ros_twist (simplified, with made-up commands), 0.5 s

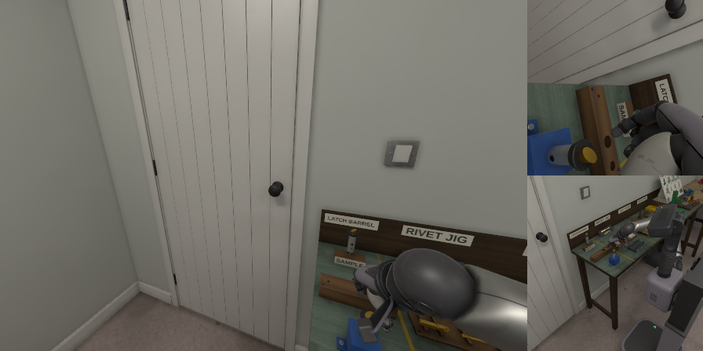R 456 -91 138, 11 -23 -97, 90 43 0, 37, tips 13 5 104, 13 73 106, 5 36 62, -8 34 55. Base. Camera 139 28 487, 91 31 -28, 32 -95 0

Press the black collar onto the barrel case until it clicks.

twist: {linear: {x: -0.040, y: -0.022, z: 0.077}, angular: {x: -0.24, y: -0.11, z: 0.00}}
gripper: {position: 0.037}
thumb: {thumb_x: 0.000, thumb_y: 0.000, thumb_z: 0.000}
index: {index_x: 0.000, index_y: 0.000, index_z: 0.000}
middle: {middle_x: 0.000, middle_y: 0.000, middle_z: 0.000}
ring: {ring_x: 0.000, ring_y: 0.000, ring_z: 0.000}
cmd_vel: {linear: {x: 0.000, y: 0.000}, angular: {z: 0.000}}
